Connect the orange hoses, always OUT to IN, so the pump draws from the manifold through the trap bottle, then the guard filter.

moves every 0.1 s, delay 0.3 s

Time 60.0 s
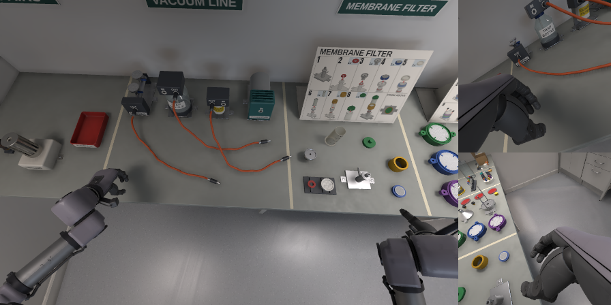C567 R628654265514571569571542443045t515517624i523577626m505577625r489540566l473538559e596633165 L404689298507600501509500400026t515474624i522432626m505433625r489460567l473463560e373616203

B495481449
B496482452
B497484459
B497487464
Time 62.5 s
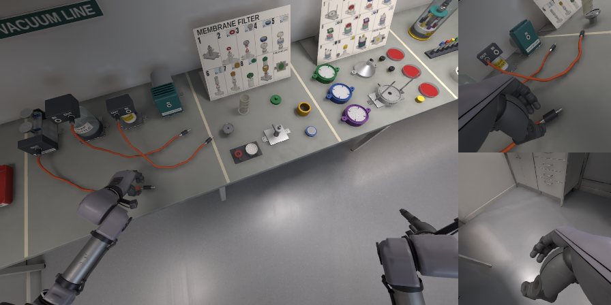C567 R628654265514571569571541443045t515517624i523577626m505577625r489540566l473538559e595634169 L417698299507600501505500400026t515474624i522432626m505433625r489460567l473463560e398637195

L500504500
hold
hold
Lt500497500i500504500m500501501
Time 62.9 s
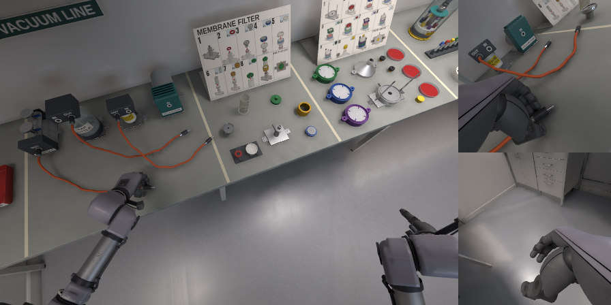C567 R628654265514571569571541443045t515517624i523577626m505577625r489540566l473538559e595634169 L418702299507600501504500400026t515474624i522432626m505433625r489460567l473463560e400639195

Lt500494500i499507500m500504501
Li499507499
L500502499499500500500t500495500i499507499m500505500
Lt500495500i499507500m500506500
Lt500500499i500501500
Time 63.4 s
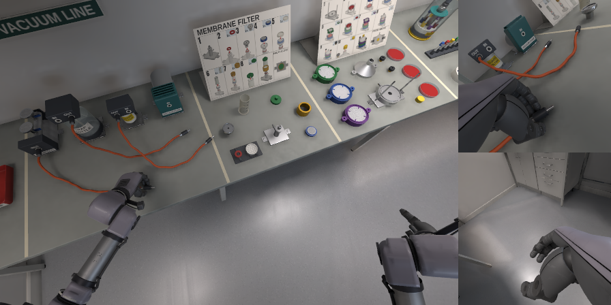C567 R628654265514571569571541443045t515517624i523577626m505577625r489540566l473538559e595634169 L418702299507600501504501400019t515470625i522437626m505435626r489460567l473463560e400639195

Lt500500499i500499499m500505500
Lt500493498i499506498m500502499r500500499
Lt502481495i499512497m500506497r500500497l500500498
Lt503471489i499516495m500510494
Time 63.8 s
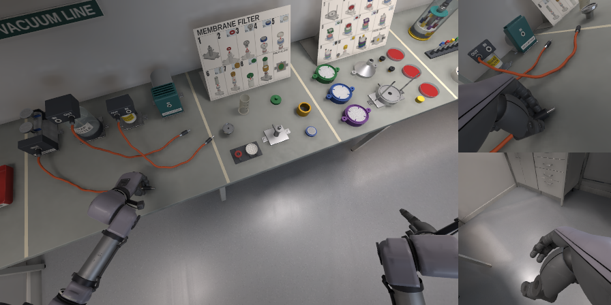C567 R628654265514571569571541443045t515517624i523577626m505577625r489540566l473538559e595634169 L418702299507600501504500400013t515469625i522440626m505441626r489460567l473463560e400639196

Lt504469487i499518493m500513494r500500497l500500497
L500499499r500500497
L500497499t504471488r500500497l500500498
L500490500t504471487m500513493r500500497l500500498
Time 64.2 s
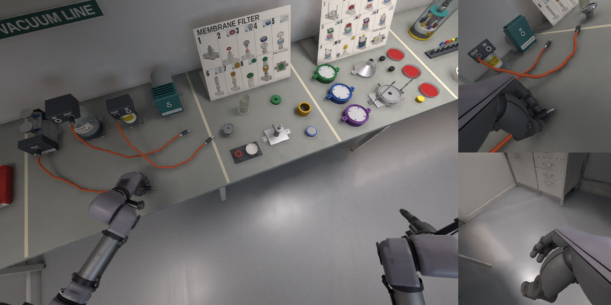C567 R628654265514571569571541443045t515517624i523577626m505577625r489540566l473538559e595634169 L418702299507600501504500400009t515466624i521441626m505442625r489460564l473463558e400639196

L500483502t504470487i498519493r500500497l500500498
L498474508500499495500
L498467515499499490500r500499497l500499498
L499460519497498487500
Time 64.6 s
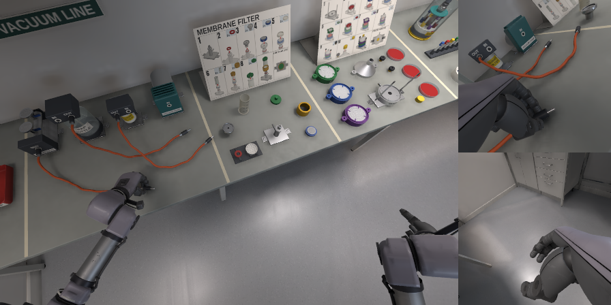C567 R628654265514571569571541443045t515517624i523577626m505577625r489540566l473538559e595634169 L418699299507600500504500400009t514465624i521441626m505442625r489460560l473463555e398638196

L504457518494496486500
L508459513490495487500m500514493r500499499l500499498
L510462509488494488500
L508468505487492491500
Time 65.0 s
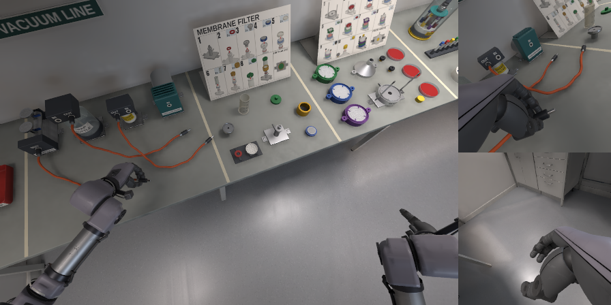C567 R628654265514571569571541443045t515517624i523577626m505577625r489540566l473538559e595634169 L419684305522598498507496400008t514465624i521442626m505442625r488459557l473462553e378626207

L506474502486491493500
L504477500486489496500
L500480500487488498500
L497483501487487499500
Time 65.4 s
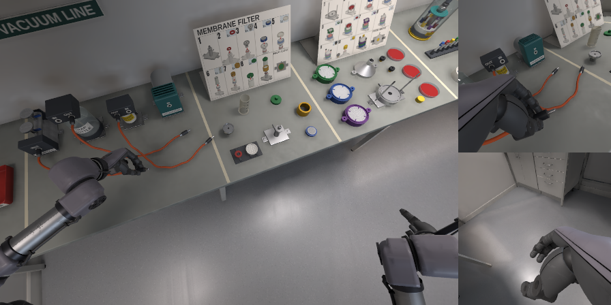C567 R628654265514571569571541443045t515517624i523577626m505577625r489540566l473538559e595634169 L423668308538591484515477404008t513466624i521442626m505442625r488458556l472461551e364608223

L494486502488487501500
L492487502490485502500
L490489503491484502500
L486490505492484503500
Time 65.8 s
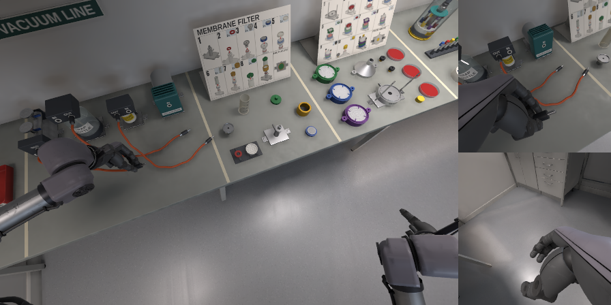C567 R628654265514571569571541443045t515517624i523577626m505577625r489540566l473538559e595634169 L423660308545586474531458415008t513466624i521443626m505442625r488458556l472461551e360598232

L485491506493484504500
L483492506494484504500
L482493507495484504500
L479493509495483504500
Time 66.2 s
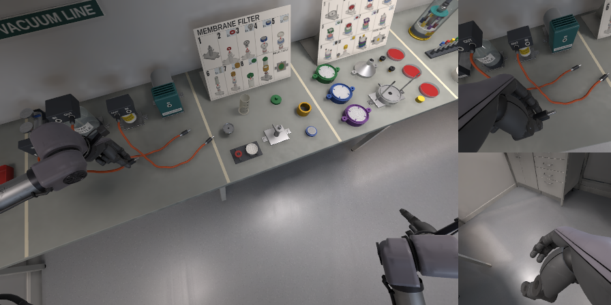C567 R628654265514571569571541443045t515517624i523577626m505577625r489540566l473538559e595634169 L418655309547584474552450431008t513466624i521443626m505442625r488458556l472461551e359591238

L479494509496482504500
L478496509497483504500
L476496510498483504500
L475497510498482503500
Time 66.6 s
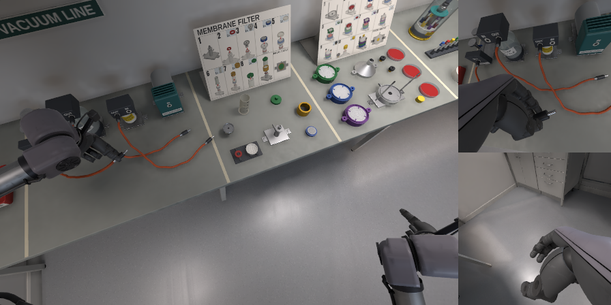C567 R628654265514571569571541443045t515517624i523577626m505577625r489540566l473538559e595634169 L410652313549585480570448451008t513466624i521443626m505442625r488458556l472461551e359588240

L473498510498482503500
L472500510499483503500
L471502509499483503500
L469503508499482503500
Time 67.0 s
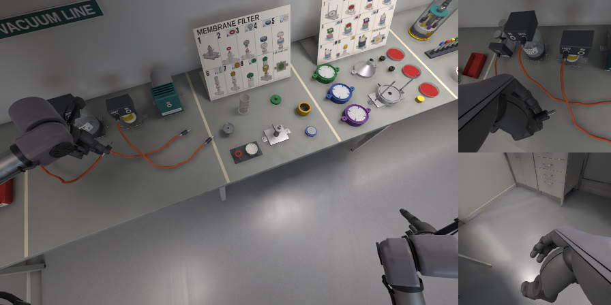C567 R628654265514571569571541443045t515517624i523577626m505577625r489540566l473538559e595634169 L399651318548587490583451473008t513466624i521443626m505442625r488458556l472461551e359587242

L468505508500482503500
L464507508500482503500
L462510507500482502500
L459512505501483503500
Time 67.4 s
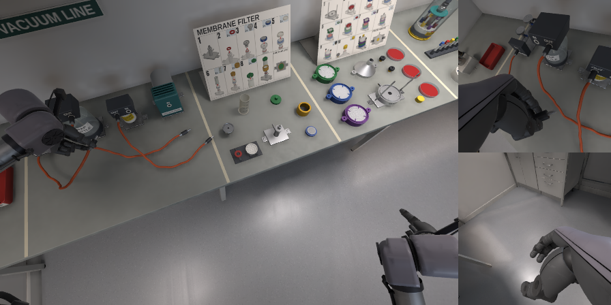C567 R628654265514571569571541443045t515517624i523577626m505577625r489540566l473538559e595634169 L386652322546589502589454498008t513466624i521443626m505442625r488458556l472461551e359589242

L458514503502483503500
L464512500501487503500
L473509500501491503500
L484506500501495502500
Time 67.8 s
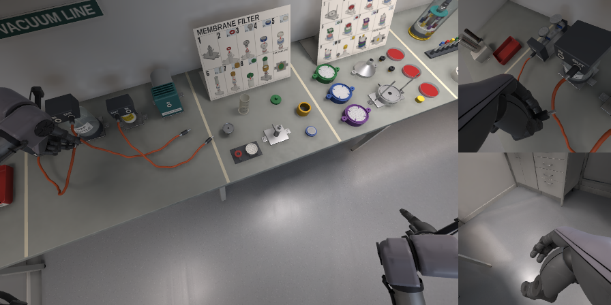C567 R628654265514571569571541443045t515517624i523577626m505577625r489540566l473538559e595634169 L368657326541590514588457521008t513466624i521443626m505442625r488458556l472461551e360592242

L490504499501497501500
L494502499500498501500
L497501500
hold
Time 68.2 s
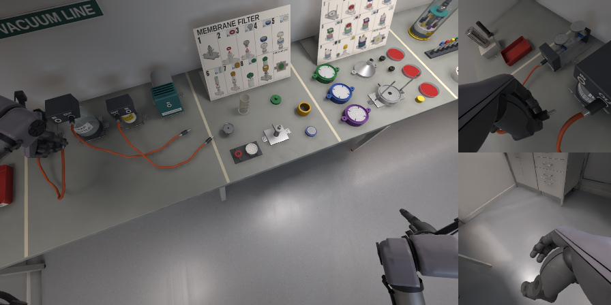C567 R628654265514571569571541443045t515517624i523577626m505577625r489540566l473538559e595634169 L358660326536591520586459531008t513466624i521443626m505442625r488458556l472461551e360593241

hold
hold
L494499509500495500500
L490499518499491500500
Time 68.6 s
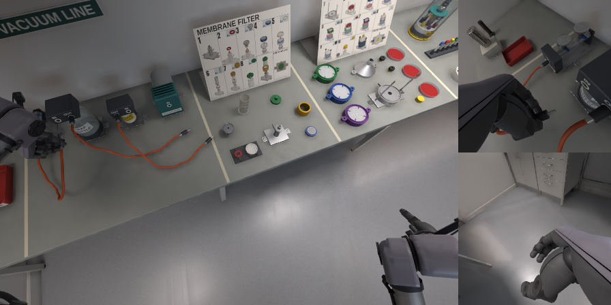C567 R628654265514571569571541443045t515517624i523577626m505577625r489540566l473538559e595634169 L356661326536591520585459532008t513466624i521443626m505442625r488458556l472461551e361594241

L491500522497489499500
L492500522497490499500
L493500519498494499500
L494501516
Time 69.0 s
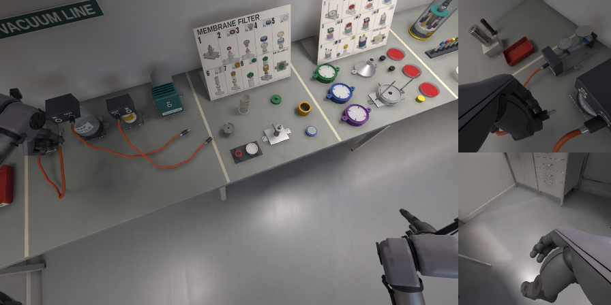C567 R628654265514571569571541443045t515517624i523577626m505577625r489540566l473538559e595634169 L353660331534591522582459540008t513466624i521443626m505442625r488458556l472461551e371609249

L496501513500499501500
L497500510
L497500507
L498500506
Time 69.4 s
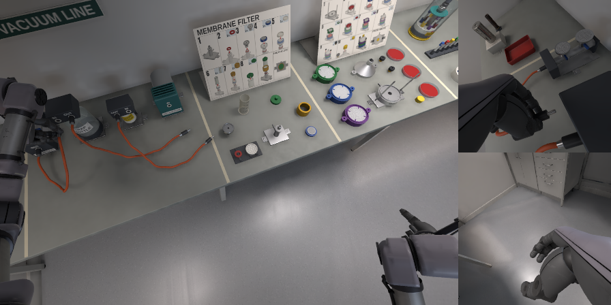C567 R628654265514571569571541443045t515517624i523577626m505577625r489540566l473538559e595634169 L350661339534591523578459547008t513466624i521443626m505442625r488458556l472461551e381613262

L498500505
L498499505
L499500503
hold
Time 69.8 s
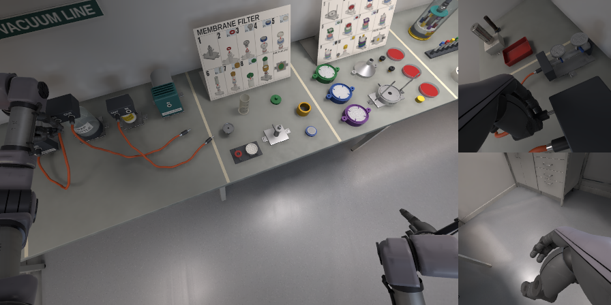C567 R628654265514571569571541443045t515517624i523577626m505577625r489540566l473538559e595634169 L349661342533591523578460547008t513466624i521443626m505442625r488458556l472461551e384613266

hold
hold
L500498506501500500500
L500496510502500499500
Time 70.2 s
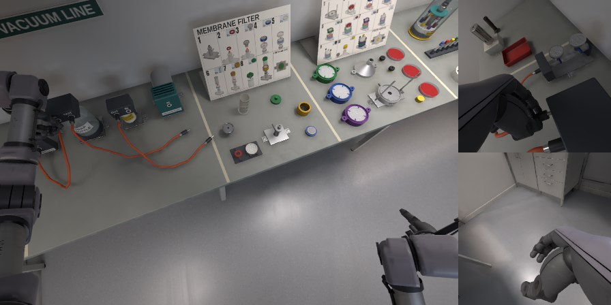C567 R628654265514571569571541443045t515517624i523577626m505577625r489540566l473538559e595634169 L349661342533592523578460547008t512466624i521443626m505442625r488458556l472461551e385613267

L499496512505501494500
L497497512507501488500
L497496512508501485500
L498495514508501487500
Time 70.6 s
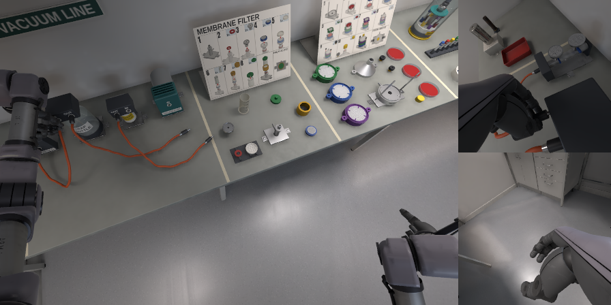C567 R628654264514571569571541443045t515517624i523577626m505577625r489540566l473538559e595634169 L349660344535591524578458547008t513465624i521442627m505442625r488458556l472461551e385612269

L500494514504501499500
L503492515500500511500
L504492515497500516500
L504493512496500517500
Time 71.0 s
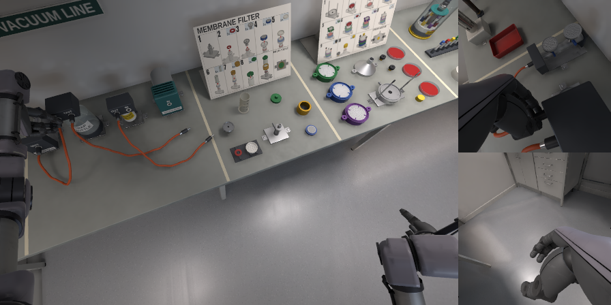C567 R628654264514571569571541443045t515517624i523577626m505577625r489540566l473538559e595633169 L349660345551581529569442543008t512464624i521441627m505441626r488458556l472461551e383608271

L504493513497500518500
L505493513498500516500
L502494512502501503500
L498495510506501491500
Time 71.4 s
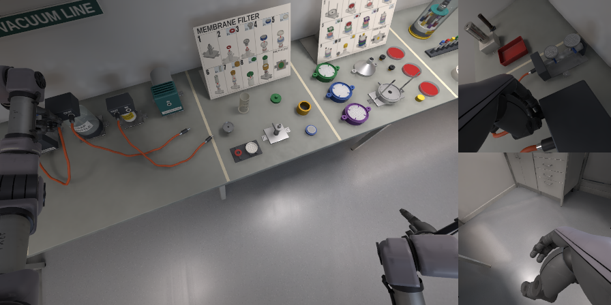C567 R628654264514571569571541443045t515517624i523577626m505577625r489540566l473538559e595634169 L349660346530593522580463547008t512462623i522439627m505439626r488458556l472461551e390613274

L495497506505500490500
L495499502503500494500
L497500500501500497500
L498501498
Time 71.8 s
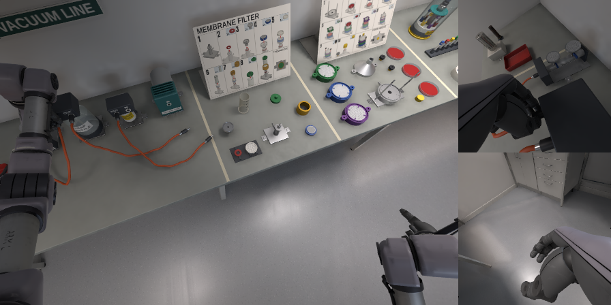C567 R628654264514571569571541443045t515517624i523577626m505577625r489540566l473538559e595634169 L349660346530593522580463547008t512461623i522438627m505438627r488458556l472461551e389612273

hold
L499501499
hold
L499500499
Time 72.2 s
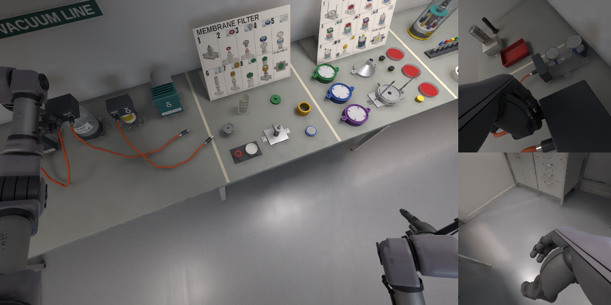C567 R628654265514571569571541443045t515517624i523577626m505577625r489540566l473538559e595634169 L348660345533591523578459547008t513463624i522440627m505440626r488458556l472461551e387612271

Lr500499499l500499500
L499500500t504480492i499514494m500511494r500500502l500500501
L500499500t503497498i500501497m500500497r500501505l500501504
Lt502508500i501493498m500493499r501504508l501503506
Lt502510501i501492499m500492500r500502507l501502506
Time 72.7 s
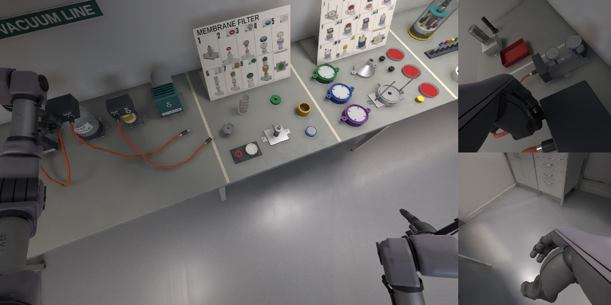C567 R628654265514571569571541443045t515517624i523577626m505577625r489540566l473538559e595634169 L348660345534591523578459547008t513464624i521441627m505440626r488457556l472460551e387612271

L499497500t502510501i501492500m500493501r500501505l500500505
L498496499t501505501i500496501m500497501
L496491498t500501500i500499500
L495486495501500500500i500501500m500501500
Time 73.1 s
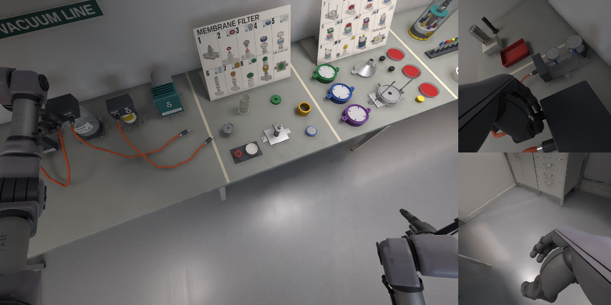C567 R628654265514571569571541443045t515517624i523577626m505577625r489540566l473538559e595634169 L348660345533591523578459547023t515472624i522434625m505434625r489461564l473463558e387612271

L499482489
L504481483
L507479480
L508477479
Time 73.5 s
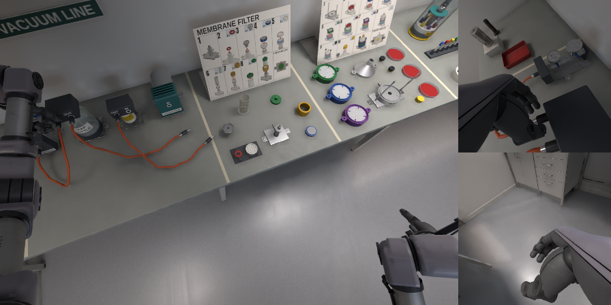C567 R628654265514571569571541443045t515517624i523577626m505577625r489540566l473538559e595634169 L347655344533591524578459547027t515474624i522432625m505432626r489460566l473462560e382611266

L507480482
L506484486
L504491492
hold
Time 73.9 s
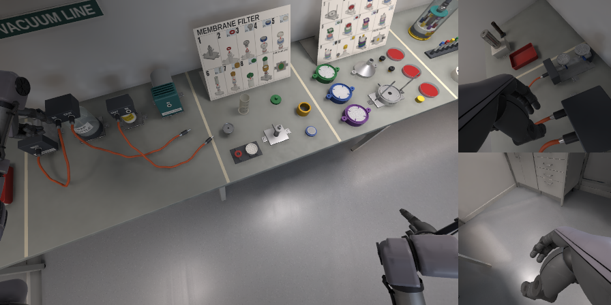C567 R628654265514571569571541443045t515517624i523577626m505577625r489540566l473538559e595634169 L350646335532591524579460547027t515474624i522433625m505433625r489460566l473462560e369603253

hold
hold
hold
B505494495
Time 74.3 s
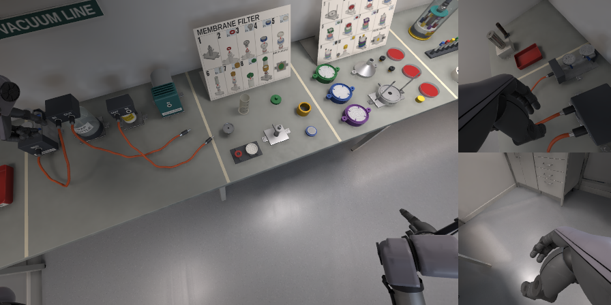C567 R628654265514571569571541443045t515517624i523577626m505577625r489540566l473538559e595634169 L351643332533591524578459547027t515474624i522433625m505433625r489460566l473462560e365597250

B513484487
B522473478
B529464470
B534457464
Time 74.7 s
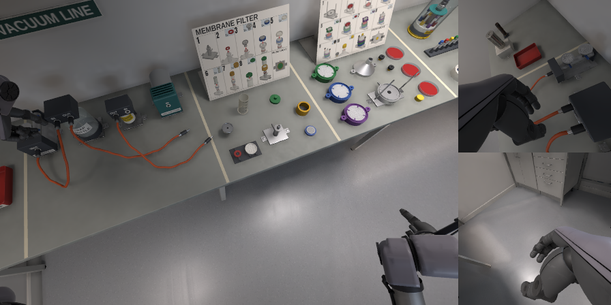C567 R628655264514571569571541443045t515517624i523577626m505577625r489540566l473538559e596634169 L351643332533591524578459547027t515474624i522433625m505433625r489460566l473462560e365597251

B538453461
B538452461
B536455463
B531460467
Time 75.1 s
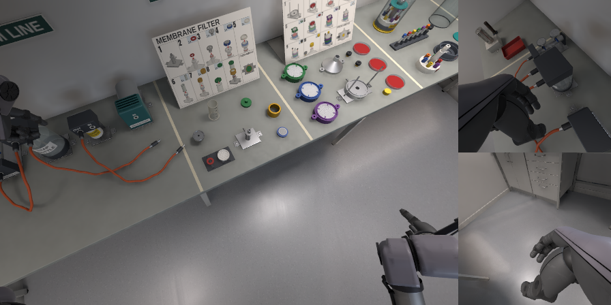C567 R628654265514571569571541443045t515517624i523577626m505577625r489540566l473538559e595634169 L351643332533591524578459547027t515474624i522433625m505433625r489460566l473462560e365597250

B524469474
B516480483
B507492492
hold
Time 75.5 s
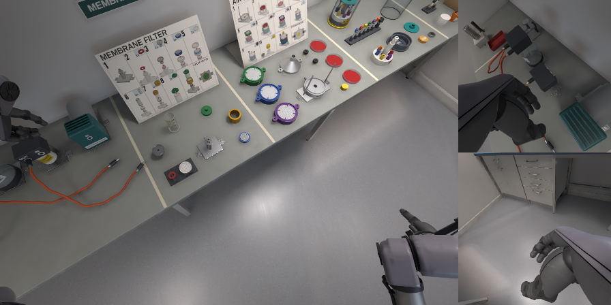C567 R629654265514571569571541443045t515517624i523577626m505577625r489540566l473538559e595634169 L351643332533591524578459547027t515474624i522433625m505433625r489460566l473462560e365598250

hold
hold
hold
hold
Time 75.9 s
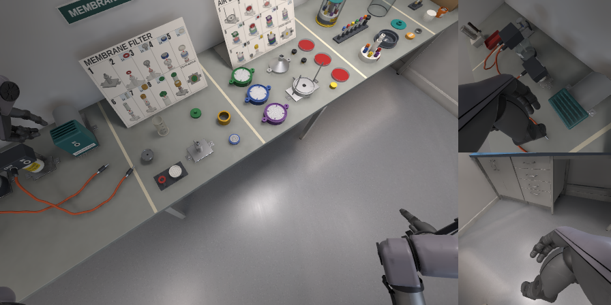C567 R628654265514571569571541443045t515517624i523577626m505577625r489540566l473538559e595634169 L351643332533591524578459547027t515474624i522433625m505433625r489460566l473462560e365597250

hold
L497504498501502504500
L495509495502505508500
L496514493502508510500
